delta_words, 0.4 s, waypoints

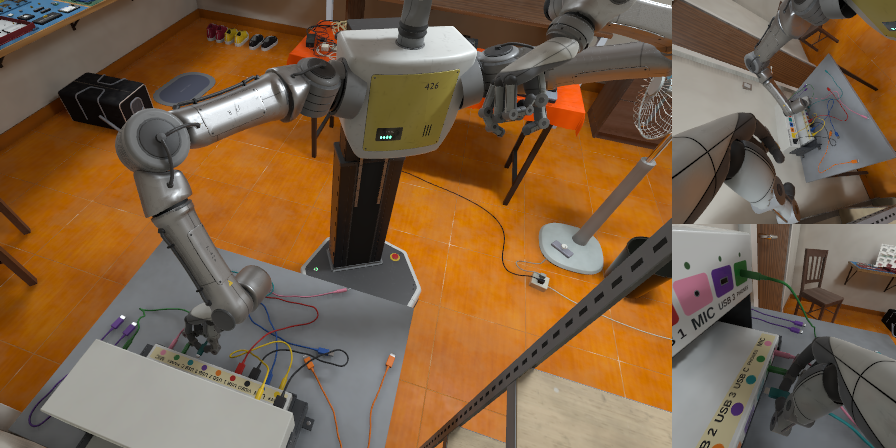R -275 873 348, -9 90 -42, -91 9 40, 0, tips 18 39 122, 21 61 123, 7 49 68, -11 46 60. L 316 366 525, 9 85 -51, 99 -5 9, 17, tips 16 -27 122, 17 -74 123, 7 -47 80, -11 -44 71. Base. Camera 923, 3 76 65, 100 -4 0

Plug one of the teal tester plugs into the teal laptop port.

R right 7 up 7 away 22 tipaway 1 ccw 1 tipleft 4t499514495i501490495m500499500r500499500 L left 1 near 1 close 2t500497500i500503499m500500500r500501500 B500500500
